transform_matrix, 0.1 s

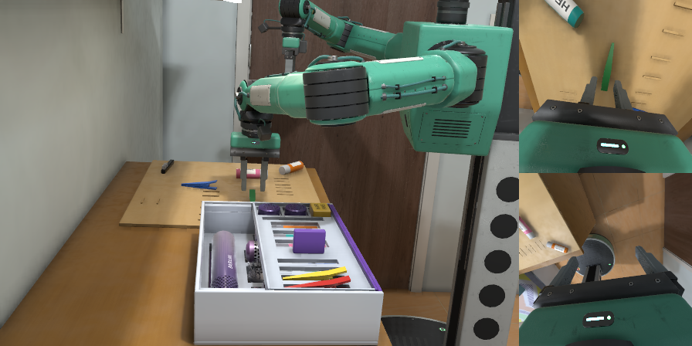R 458 -253 242, 0 0 -100, 0 -100 0, 110. L 494 238 47, 0 1 -100, 99 16 0, 32. Base. Camera 338 1508 448, 11 -95 -28, -99 -12 5
right matrix: 1.000 0.001 0.004 0.458 0.001 -1.000 -0.001 -0.253 0.004 0.001 -1.000 0.242; gripper: 0.110
left matrix: -0.156 0.988 -0.002 0.494 0.988 0.156 0.007 0.238 0.007 -0.001 -1.000 0.047; gripper: 0.032
base: 0.000 0.000 0.000

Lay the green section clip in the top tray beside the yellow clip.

right matrix: 1.000 0.001 0.004 0.458 0.001 -1.000 0.000 -0.253 0.004 0.000 -1.000 0.242
left matrix: -0.156 0.988 0.003 0.494 0.988 0.156 0.002 0.238 0.001 0.003 -1.000 0.030
